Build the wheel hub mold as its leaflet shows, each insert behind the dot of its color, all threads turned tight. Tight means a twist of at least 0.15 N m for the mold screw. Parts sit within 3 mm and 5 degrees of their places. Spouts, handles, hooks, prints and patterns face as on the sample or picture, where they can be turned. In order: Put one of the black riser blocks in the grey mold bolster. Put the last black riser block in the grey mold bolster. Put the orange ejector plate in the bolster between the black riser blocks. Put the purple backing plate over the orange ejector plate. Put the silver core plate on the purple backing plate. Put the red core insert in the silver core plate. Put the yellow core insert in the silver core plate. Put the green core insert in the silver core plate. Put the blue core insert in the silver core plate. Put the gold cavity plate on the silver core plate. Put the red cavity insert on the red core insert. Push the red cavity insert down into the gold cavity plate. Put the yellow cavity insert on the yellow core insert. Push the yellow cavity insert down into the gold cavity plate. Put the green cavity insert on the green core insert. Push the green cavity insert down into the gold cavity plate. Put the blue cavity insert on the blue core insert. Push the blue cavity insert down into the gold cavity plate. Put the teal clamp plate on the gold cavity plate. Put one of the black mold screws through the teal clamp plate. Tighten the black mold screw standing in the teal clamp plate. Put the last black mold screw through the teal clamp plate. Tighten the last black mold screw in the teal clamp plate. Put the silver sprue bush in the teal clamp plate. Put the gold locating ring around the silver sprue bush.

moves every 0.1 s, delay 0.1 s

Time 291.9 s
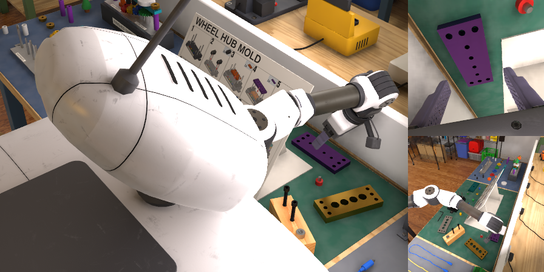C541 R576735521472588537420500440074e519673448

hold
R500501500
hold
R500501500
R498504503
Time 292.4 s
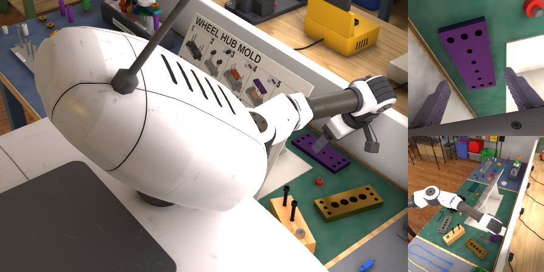C541 R576738521473588538420502440074e518674448

R496509505500499500500
R496515506
R496519505501499500500
R497518503
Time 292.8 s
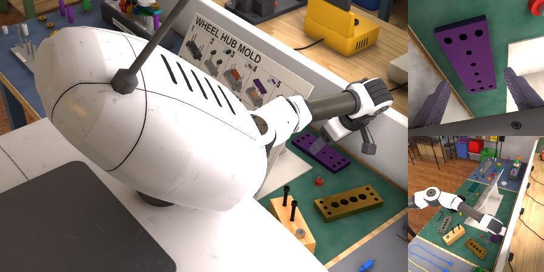C541 R575741523473588538421502439074e519677448

R499514501500500500500
R501507500
hold
R500500500
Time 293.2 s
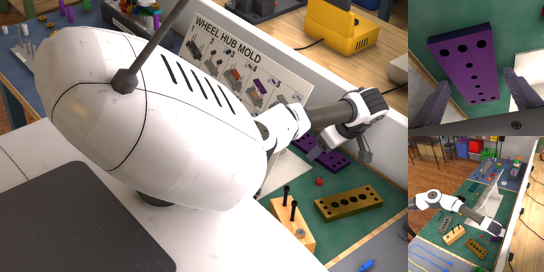C541 R575747524472588538421502439074e519680448

R500500500500500500460
R500500500500500500460
R500500500500500500460
R500500500500500500460
